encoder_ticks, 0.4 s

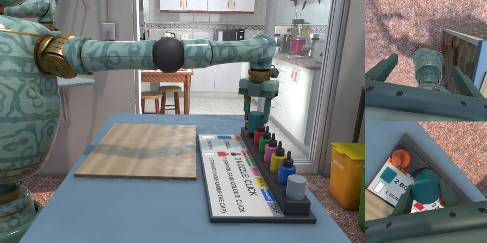R joints 48 94 -39 49 -122 110 -65, 293 -775 108, 1 -1 -100, -24 -97 1, 50. L joints 126 35 -94 108 151 -115 111, 440 130 231, 0 0 -100, 0 -100 0, 110. Torso joints 274. Base. Camera -680 -855 384, 91 30 -30, 32 -95 1
2591,3117,1606,2608,660,3296,1312,50,3479,2445,979,3274,3771,738,3313,110,274,0,0,2048

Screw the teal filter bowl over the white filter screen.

2596,3097,1627,2589,623,3324,1853,46,3479,2444,979,3273,3772,738,3313,110,274,0,0,2048
